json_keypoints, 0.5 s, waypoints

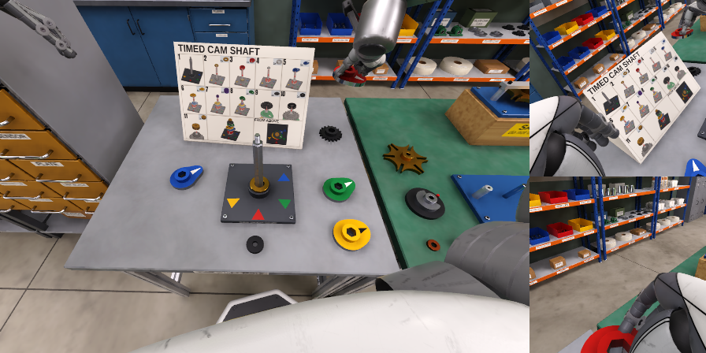R 677 -401 213, 55 16 -82, 26 -97 -1, 22, tips 15 24 122, 17 77 123, 7 48 67, -11 47 60. L 597 300 346, -17 -17 -97, -70 71 0, 104, tips 9 10 133, 25 -112 135, 6 -113 135, -11 -113 131. Base. Head -13 53. Camera 128 -18 521, 58 -14 -80, -23 -97 0
{"right": {"points": [611.3, -419.9, 311.9, 671.7, -380.8, 213.6, 682.7, -421.6, 213.2], "thumb": [15.4, 24.5, 121.9], "index": [16.9, 77.4, 123.3], "middle": [6.5, 48.4, 67.4], "ring": [-10.7, 47.0, 60.1]}, "left": {"points": [618.1, 320.2, 462.1, 554.1, 343.8, 345.6, 640.8, 255.6, 345.7], "thumb": [8.8, 9.9, 133.1], "index": [24.9, -112.5, 134.8], "middle": [6.5, -112.6, 135.3], "ring": [-11.4, -113.3, 131.3]}, "base": [0.0, 0.0, 0.000], "head": [-0.233, 0.927]}

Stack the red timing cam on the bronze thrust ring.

{"right": {"points": [462.7, -273.0, 377.2, 531.5, -272.8, 278.0, 526.4, -298.9, 278.0], "thumb": [16.4, 45.3, 115.8], "index": [20.1, 56.7, 115.2], "middle": [6.5, 48.4, 67.3], "ring": [-10.7, 47.0, 60.0]}, "left": {"points": [617.9, 321.0, 461.9, 553.9, 344.5, 345.4, 640.8, 256.4, 345.6]}, "head": [-0.230, 0.927]}
